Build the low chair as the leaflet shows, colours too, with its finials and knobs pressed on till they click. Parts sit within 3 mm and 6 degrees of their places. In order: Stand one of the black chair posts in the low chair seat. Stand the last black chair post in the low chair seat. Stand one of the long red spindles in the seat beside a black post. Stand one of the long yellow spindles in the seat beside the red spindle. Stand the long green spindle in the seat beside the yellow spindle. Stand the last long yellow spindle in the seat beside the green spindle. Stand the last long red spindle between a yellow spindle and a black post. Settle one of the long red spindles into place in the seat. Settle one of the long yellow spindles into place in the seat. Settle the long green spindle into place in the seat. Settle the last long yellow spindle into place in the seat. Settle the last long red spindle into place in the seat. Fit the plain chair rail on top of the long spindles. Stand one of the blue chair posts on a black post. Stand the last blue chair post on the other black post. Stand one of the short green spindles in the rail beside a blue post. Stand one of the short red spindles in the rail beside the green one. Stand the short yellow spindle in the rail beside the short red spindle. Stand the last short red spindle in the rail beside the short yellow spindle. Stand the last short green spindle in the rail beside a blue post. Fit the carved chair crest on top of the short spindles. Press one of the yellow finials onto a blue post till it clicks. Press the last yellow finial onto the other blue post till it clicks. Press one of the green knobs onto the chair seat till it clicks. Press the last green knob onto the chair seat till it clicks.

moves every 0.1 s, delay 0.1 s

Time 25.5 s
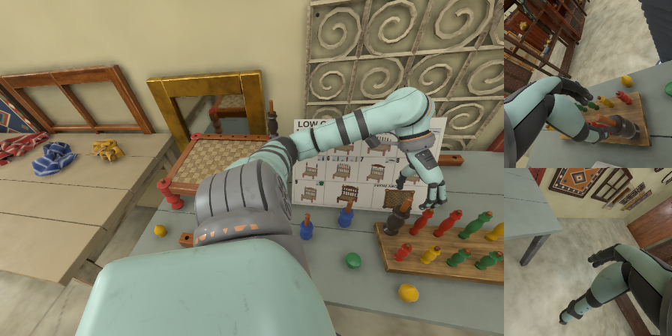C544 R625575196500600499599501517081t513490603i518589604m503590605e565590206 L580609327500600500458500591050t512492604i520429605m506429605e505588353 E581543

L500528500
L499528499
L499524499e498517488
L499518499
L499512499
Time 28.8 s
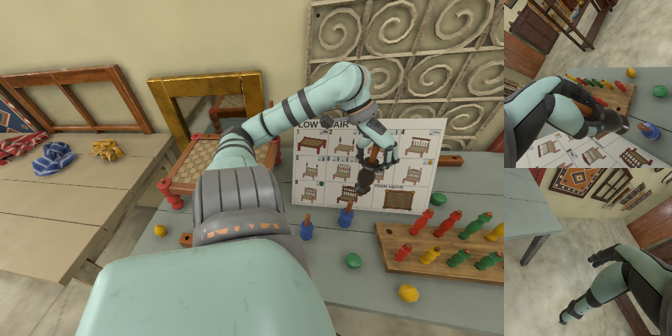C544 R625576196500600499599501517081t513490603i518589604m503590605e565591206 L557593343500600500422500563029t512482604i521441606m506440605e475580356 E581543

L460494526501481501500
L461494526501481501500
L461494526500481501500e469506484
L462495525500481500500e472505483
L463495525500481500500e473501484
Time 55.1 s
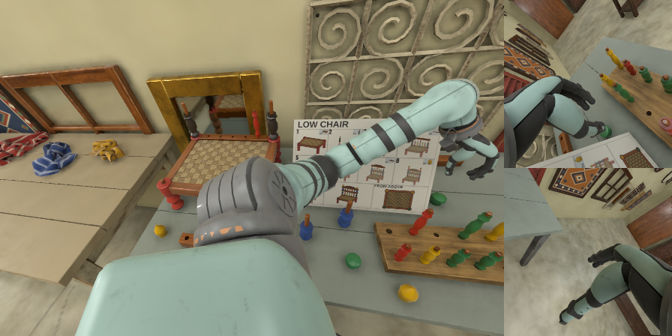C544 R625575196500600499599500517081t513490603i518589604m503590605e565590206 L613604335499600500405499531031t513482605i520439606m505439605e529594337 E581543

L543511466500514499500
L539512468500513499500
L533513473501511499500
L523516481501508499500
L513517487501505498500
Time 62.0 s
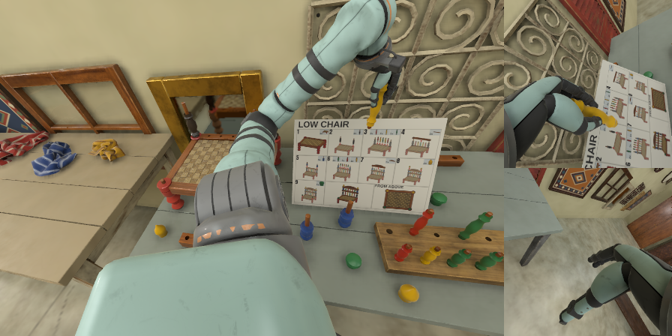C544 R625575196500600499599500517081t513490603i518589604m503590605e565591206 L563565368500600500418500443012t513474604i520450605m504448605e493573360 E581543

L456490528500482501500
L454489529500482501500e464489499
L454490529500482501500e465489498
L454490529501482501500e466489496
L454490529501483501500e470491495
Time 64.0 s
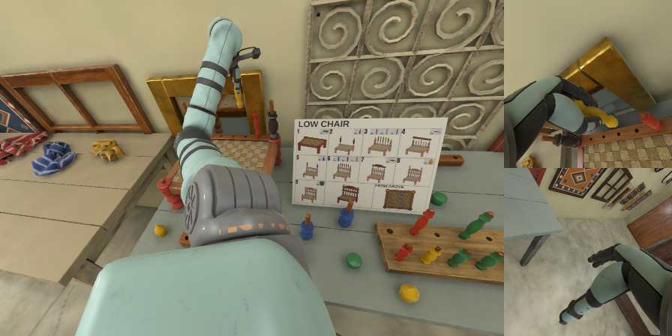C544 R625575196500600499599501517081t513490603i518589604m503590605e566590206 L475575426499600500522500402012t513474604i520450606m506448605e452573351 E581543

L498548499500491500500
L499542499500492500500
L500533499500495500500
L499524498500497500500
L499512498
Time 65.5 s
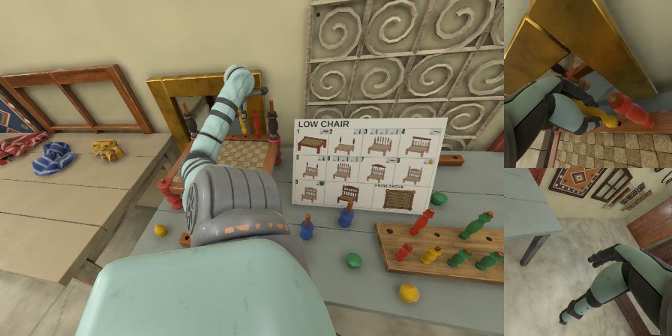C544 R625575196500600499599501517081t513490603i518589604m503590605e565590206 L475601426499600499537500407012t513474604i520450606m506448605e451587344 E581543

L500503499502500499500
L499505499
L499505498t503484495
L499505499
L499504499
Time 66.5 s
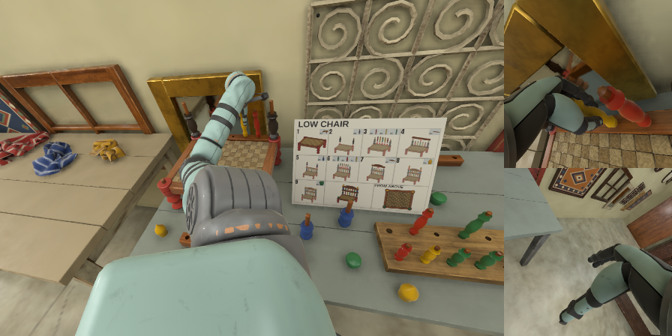C544 R625575196500600499599501517081t513490603i518589604m503590605e565591206 L475605427500600502536501407012t514474604i520450605m506448605e451589343 E581543

hold
L499501499t501488496i499507498m499505498
L499499499t500496499i500502499m500502499
L499498499t500501500i500499500m500499500
Lt500501500i500498500
Lt500501500i499498500m500498500
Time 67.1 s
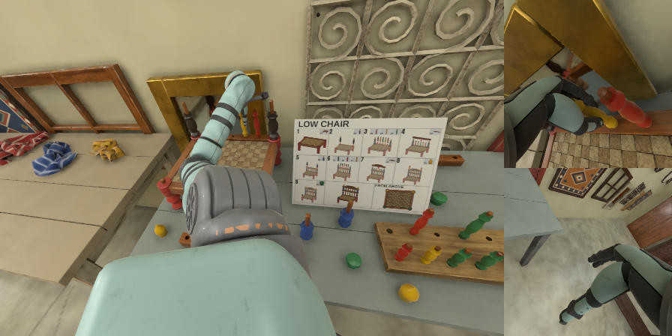C544 R625575196500600499599501517081t513490603i518589604m503590605e565590206 L475605426500600501536501407015t514476605i520449606m505448605e451589343 E581543

L499496499t500502500i500497500m500497500
L499486499t500505500i500493500m500494500
L499475498t499508500i500491500m500493500
L499463498t499506500i500493500
L500455498500501500500t499502500
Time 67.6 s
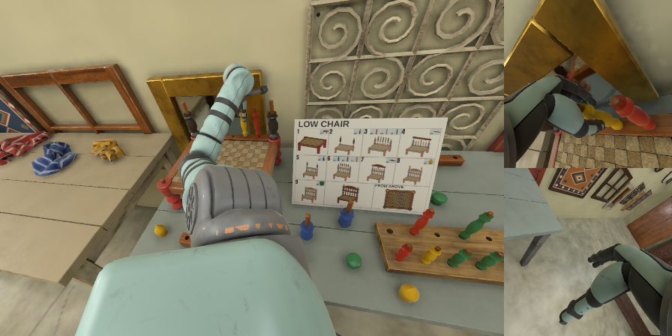C544 R625575196500600499599501517081t513490603i518589604m503590605e565590206 L475598426500600501537501407028t513482605i520441606m505441605e451587344 E581543

L504450496500504500500
L509449491500508500500
L520456483500510500500
L530467476500511500500
L538482471500513500500
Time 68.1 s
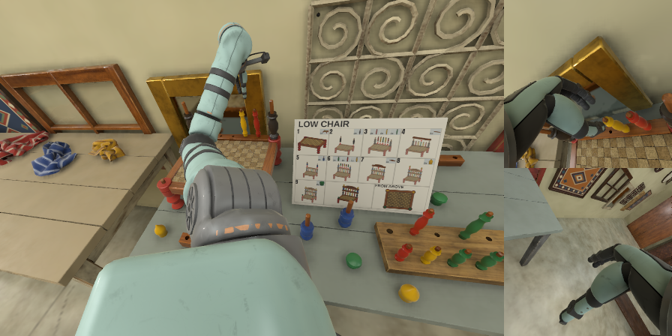C544 R625575196500600499599501517081t513490603i518589604m503590605e566590206 L482574421500600502525502403031t513482605i520439606m505439605e454577350 E581543

L542494468500514500500
L542502467499514500500
L542507467499515500500
L543509468499516499500
L543510468499516499500
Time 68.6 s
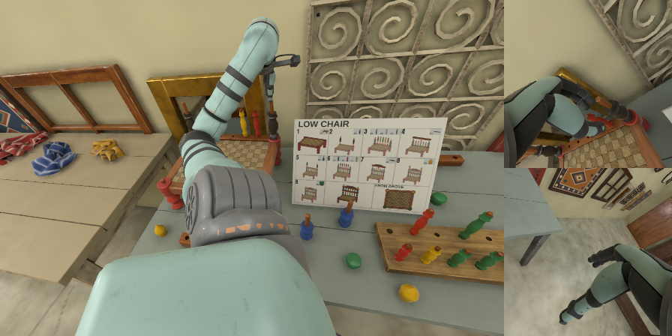C544 R625575196500600499599501517081t513490603i518589604m503590605e565590206 L505573405499600502498502400031t513482605i520439606m505439605e454575351 E581543

L543510467499517500500
L543510467499518500500e515506504
L543510467499518499500e519509504
L543511467499518499500e519509504
L543511467499518499500e521507505
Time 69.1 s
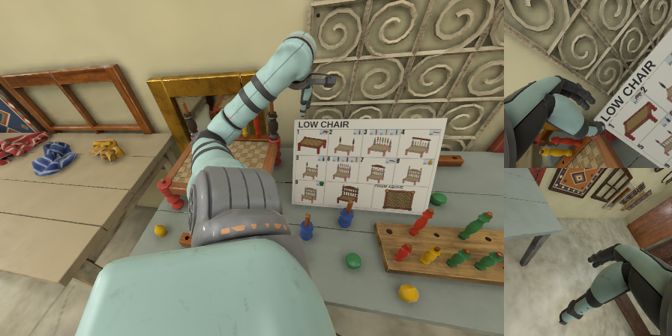C544 R625576196500600499599501517081t513490603i518589604m503590605e565591205 L529579388499600502466502406031t513482605i520439606m505439605e460577353 E581543

L543510467499519499500e524506505
L543509467499519499500e526506505
L543509467499519499500e529507504
L544510467499519499500e531508503
L544510467499519499500e532507502
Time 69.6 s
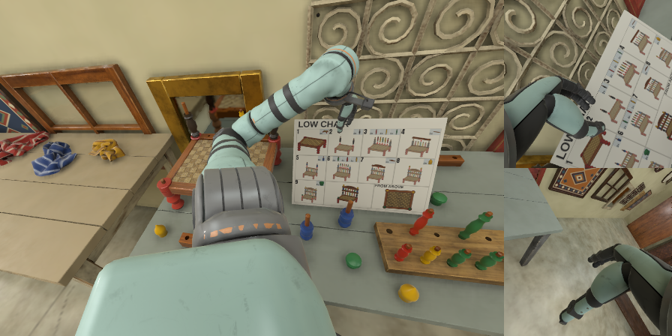C544 R625575196500600499599501517081t513490603i518589604m503590605e565591206 L553585371500600501436501424031t513482605i520439606m505439605e473579356 E581543

L543510467500519499500e534508500
L543510467500519499500e537511497
L544510466499518499500e540513494
L544510466499518499500e541514491
L543509466499518499500e541514488
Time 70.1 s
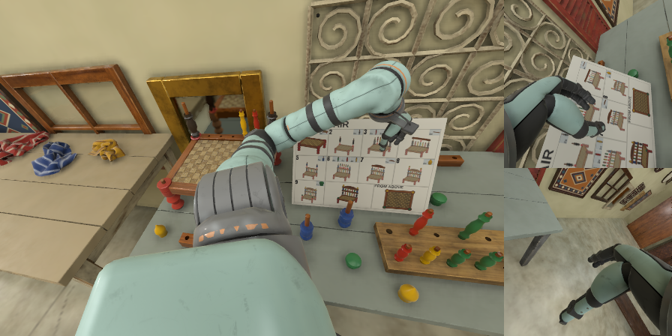C544 R625576196500600499599500517081t513490603i518589604m503590605e565591206 L577592354499600501414500450031t513482605i520439606m505439605e492583356 E581543

L543509466499517499500e541514486
L543510466500517499500e542513483
L544510466500516499500e541512480
L544509466499515499500e540509477
L543510466499515499500e539507476
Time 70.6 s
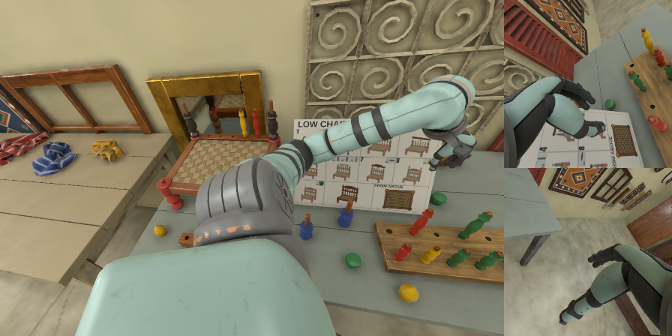C544 R625575196500600499599500517081t513490603i518589604m503590605e565591206 L601597337499600501402499479031t513482605i520439606m505439605e514589349 E581543

L542512467500514499500e537506474
L541516468500513499500
L534522473500512499500
L525528479500510498500
L514527486500507498500
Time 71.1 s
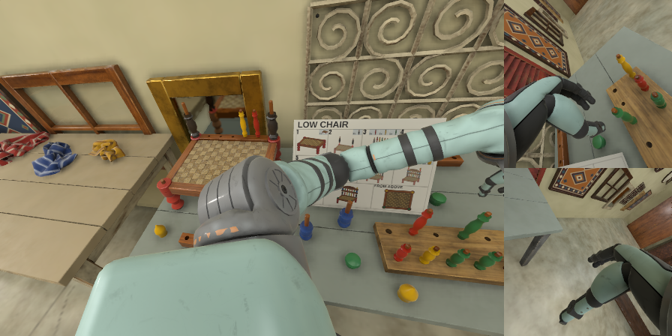C544 R625576196500600499599501517081t513490603i518589604m503590605e564591206 L622608323499600500400499503031t513482605i520439606m505439605e532592337 E581543

L506523493500505499500
L502514497
hold
hold
hold
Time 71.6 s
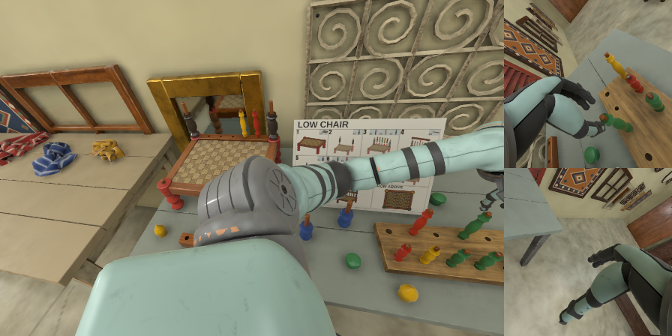C544 R625576196500600499599501517081t513490603i518589604m503590605e565591206 L625616320500600500400500509031t513482605i520439606m505439605e533595333 E581543

L499506499
L499515499
L499522499
L499527499
L499526499
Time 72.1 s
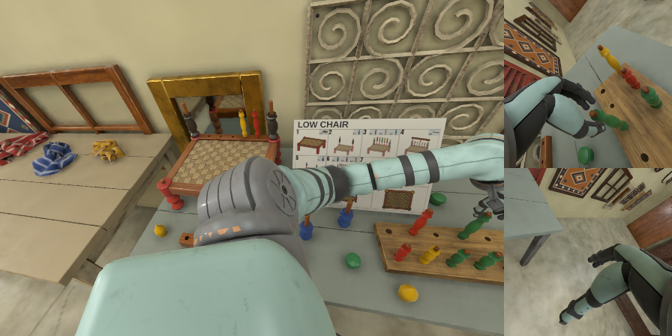C544 R625576196500600499599501517081t513490603i518589604m503590605e565591206 L625624320500600500400500509031t513482605i520439606m505439605e532597332 E581543

L499522499
L499516499
L499511499
hold
L499500499
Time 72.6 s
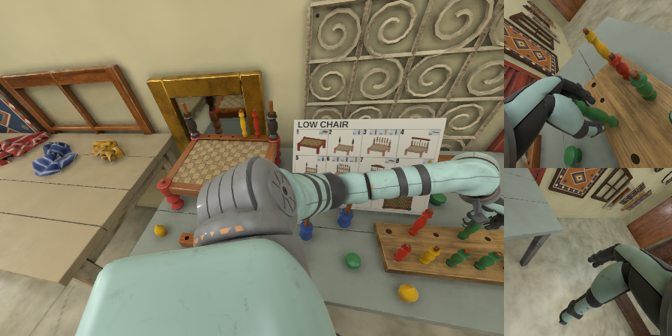C544 R625576196500600499599501517081t513490603i518589604m503590605e565591206 L625635320500600500400500509031t513482605i520439606m505439605e530601329 E581543

hold
hold
Lt500496500i500504500m500502500
Lt500494500i500506500m500505500
Lt500494500i500506500
Lt500494500i500506500m500505500
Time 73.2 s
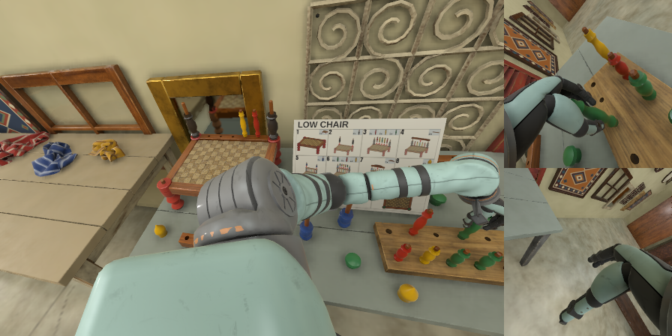C544 R625576196500600499599501517081t513490603i518589604m503590605e565591206 L625635320500600500400500509024t513479605i520443606m505442605e530601329 E581543

Lt500495500i500506500m500505500
Lt500495500i500506500m500505500
Lt500500499i500506500m500505500
Lt500495498i499503499m500501499
Lt501488496i499504498m500503498
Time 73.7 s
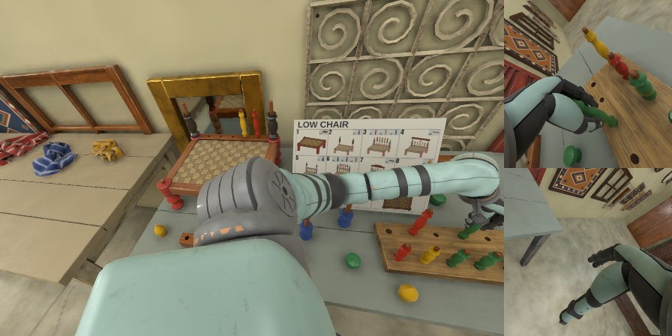C544 R625576196500600499599501517081t513490603i518589604m503590605e565591206 L625635320500600500400500509015t513476605i521449606m505448606e530601329 E581543

Lt502481494i498506497m500505497
L499496499i499507497
L499486499i498508497m499507497
L499474499t502485495
L499463499500497500500
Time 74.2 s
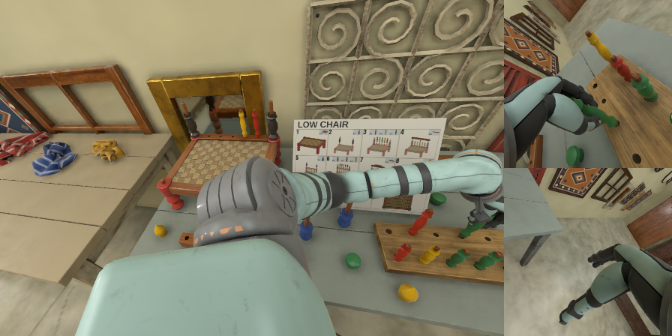C544 R625576196500600499599501517081t513490603i518589604m503590605e565591206 L625631320500600500400500509013t513473604i520449605m505447605e530601330 E581543

L499455499500494500500
L498449499500493500500
L497446500500492500500
L494445502500491500500e514482504
L489447505500491500500
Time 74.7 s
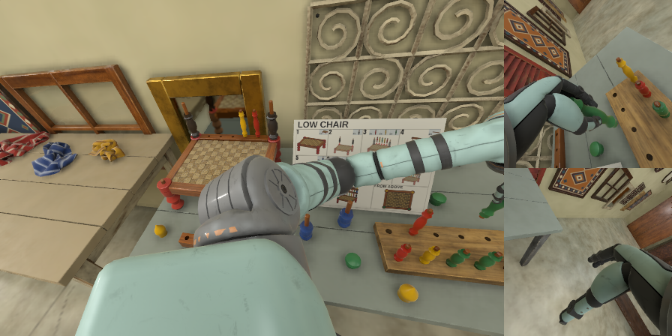C544 R625576196500600499599501517081t513490603i518589604m503590605e565591206 L624606320501600500400501496013t513473604i520449605m505447605e534593334 E581543

L482450511501490500500
L475454516501490501500
L468461520500489501500
L463468523500489500500
L460474526500489500500
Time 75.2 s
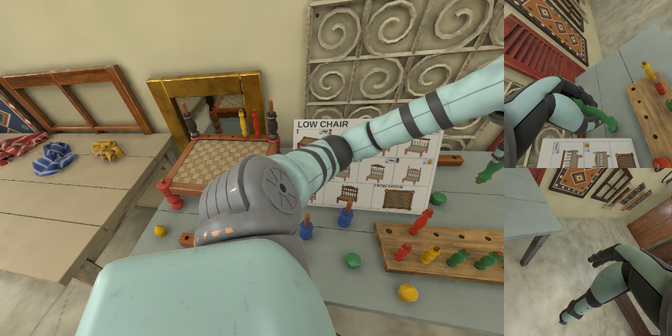C544 R625575196500600499599501517081t513490603i518589604m503590605e564590206 L611582329501600501403501477013t513473604i520449605m505447605e534583342 E581543

L458480528499488501500e470486525
L456484528499488501500e465486524
L455488528500488501500e460485523
L455490529500487501500e457485520
L455490529500487501500e456485517
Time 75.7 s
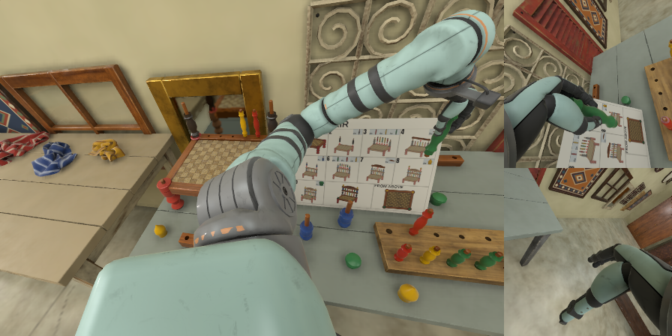C544 R625575196500600499599501517081t513490603i518589604m503590605e565590206 L588573344501600501410501456013t513473604i520449605m505447605e515575355 E581543

L455490529500487501500e456487513
L455491529500487501500e457489509
L455490529500486501500e460493505
L455490529500486501500t501485495e463496502
L454490529500486501500e465498500
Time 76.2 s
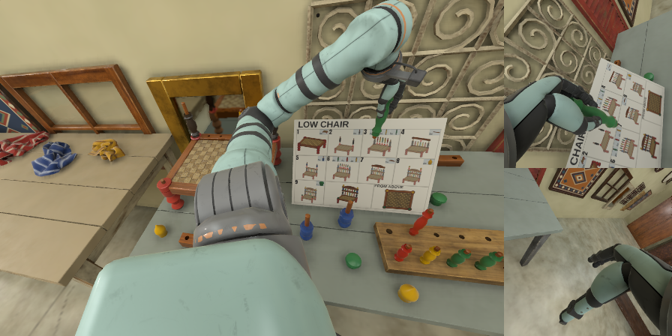C544 R625576196500600499599501517081t513490603i518589604m503590605e565591206 L564568360501600500425501434013t513473604i520449605m505447605e491569361 E581543

L457491527500487501500
L474495517500492501500
L491497505
L498499500501499501500
L499499499
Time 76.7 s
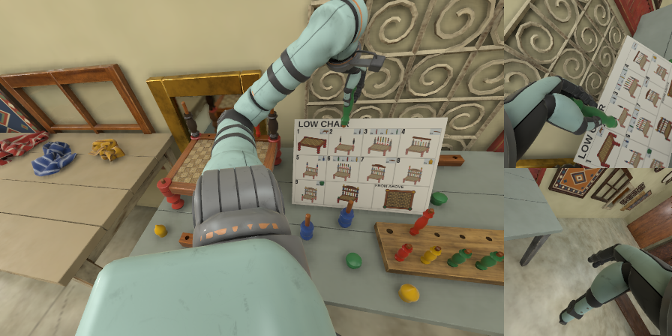C544 R625575196500600499599501517081t513490603i518589604m503590605e565590206 L550565370501600500435501424013t512473604i520449605m505447605e478569360 E581543

L499498499500500501500
L498498499
hold
hold
hold
L500498498
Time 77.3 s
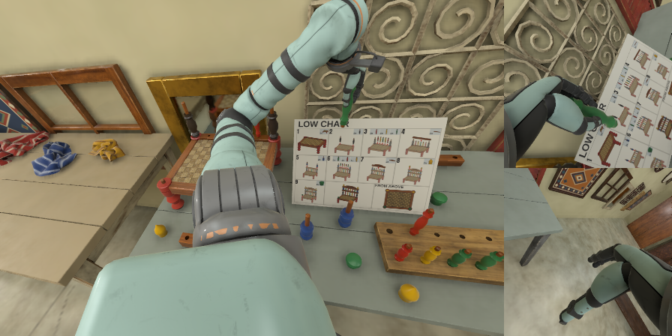C544 R625575196500600499599500517081t513490603i518589604m503590605e565590206 L550565370500600500435500424013t512473604i520449605m505447605e478568361 E581543

hold
L499499498
hold
hold
hold
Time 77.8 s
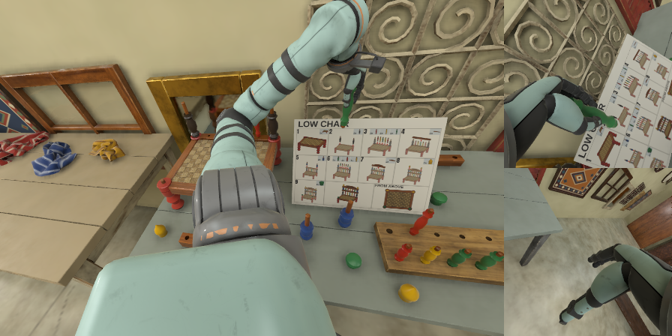C544 R625575196500600499599501517081t513490603i518589604m503590605e565590206 L550566370500600501435500424013t512473604i520449605m505447605e478568361 E581543

L480494512500494500500e484497498
L461490525500488500500e470496496
L453489528500486500500e466494494
L454490529500486500500e467491493
L455489529501486500500e470492492
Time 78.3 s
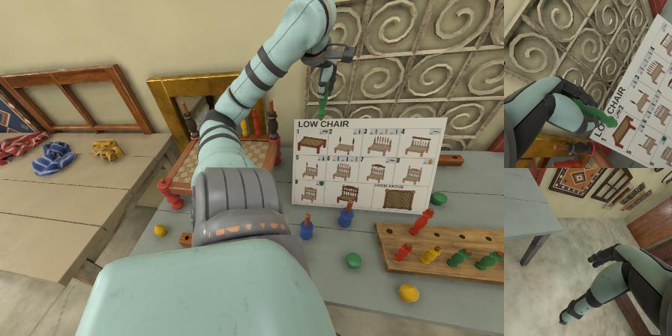C544 R625575196500600499599500517081t513490603i518589604m503590605e565591206 L535563380500600500449500414013t512473604i520449605m505447605e467567359 E581543

L455490528501486500500e472494491
L455490529500486501500e476493492
L455490529500486501500e478493492
L455490529501486500500e483495493
L454489529501486500500e487497494
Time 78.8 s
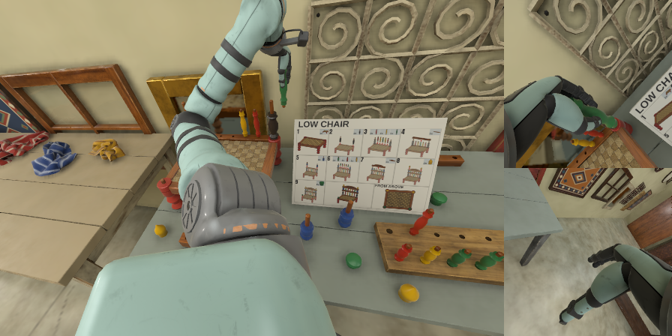C544 R625575196500600499599501517081t513490603i518589604m503590605e565591205 L510558396501600500472500404013t512473604i520449605m505447605e453563354 E581543

L454490529501487501500e486493494
L454490529501487501500e491495496
L454492529501487501500
L455495529500488500500
L455501528500488500500
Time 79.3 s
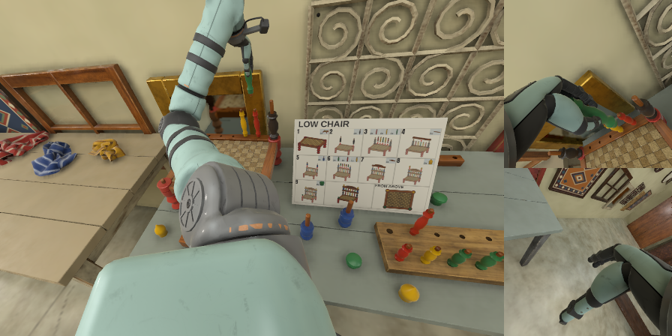C544 R625575196500600499599500517081t513490603i518589604m503590605e566590206 L486554413500600500496500400012t512473604i520449605m505447605e447561351 E581543

L456508528501488501500
L460519526501489501500
L465529522501489501500
L473539516501489501500
L482546510501490500500
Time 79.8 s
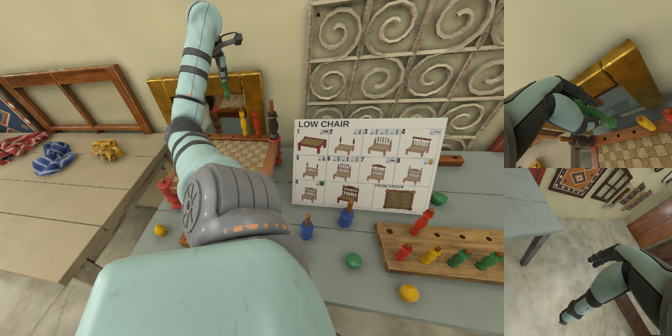C544 R625575196500600499599501517081t513490603i518589604m503590605e566590205 L465565427500600500518500402012t512473604i520449605m505447605e449566351 E581543

L490550505501491500500
L496551501501491500500
L499547499500492500500
L500541499500494500500
L499533499500496500500
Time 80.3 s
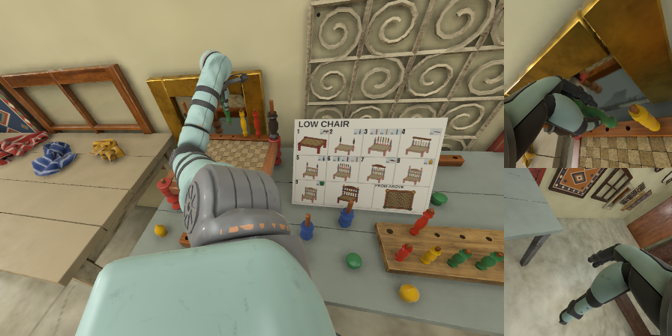C544 R625575196500600499599501517081t513490603i518589604m503590605e566591205 L461592429500600500534500406012t512473604i520449605m505447605e447581345 E581543

L499524498
L499512498
hold
hold
hold
hold
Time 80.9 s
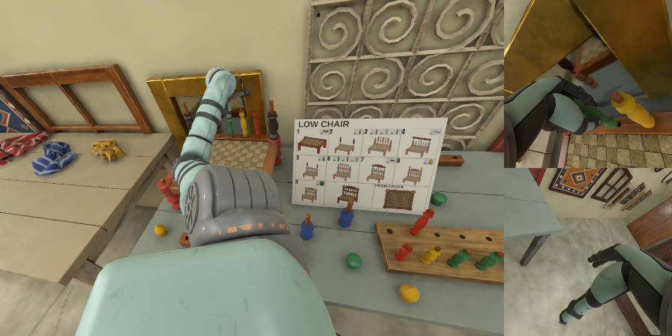C544 R625575196500600499599501517081t513490603i518589604m503590605e566590205 L461602429500600500536500407012t512473604i520449605m505447605e447586342 E581543

hold
hold
L499498500
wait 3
L500501497502500500500
L501504496504500500500
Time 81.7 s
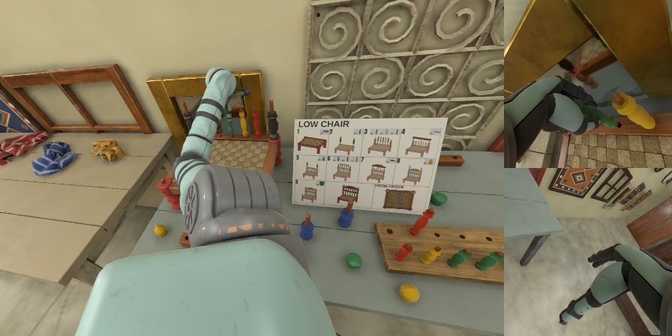C544 R625575196500600499599501517081t513490603i518589604m503590605e566591205 L461602430500600500536500407012t512473604i520449605m505447605e447586342 E581543

L500504497t501486495i499509497
L499505498
L500504499
L500504499
L499504499
